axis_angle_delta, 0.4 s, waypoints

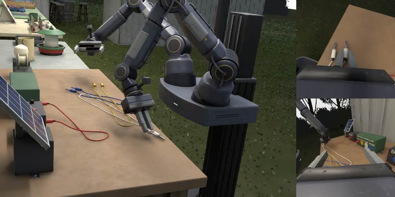R 489 -316 188, 36 93 -7, 93 -36 -9, 110. L 405 293 37, -19 68 -71, 96 27 0, 13. Base. Camera 858 1315 502, -38 -87 -30, -92 37 9

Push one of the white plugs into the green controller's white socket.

right position: 0.0 0.0 0.0; rotation: -0.73 -0.68 -0.11 0.1
left position: 2.5 -4.3 3.4; rotation: 0.00 0.00 -1.00 12.2; gripper: 0.0
base: 0.0 0.0 0.0
